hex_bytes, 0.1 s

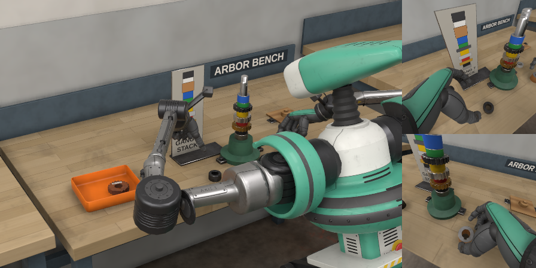R 284 904 1659, -41 87 -29, -58 0 81, 36, tips 15 11 124, 15 82 125, 6 43 74, -10 41 66, -21 39 59. L 6 823 1512, 46 87 19, 37 1 -93, 68, tips 15 -5 124, 24 -88 125, 6 -89 125, -10 -40 66, -22 -39 60. Base. Camera 957, 1 47 88, 100 -2 0

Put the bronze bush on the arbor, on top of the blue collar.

7E67FE8378008008009E97FF8158008007EC80080080080080080080080080080080080080080080080049C800800800800800800800800800800800800800800800800800800
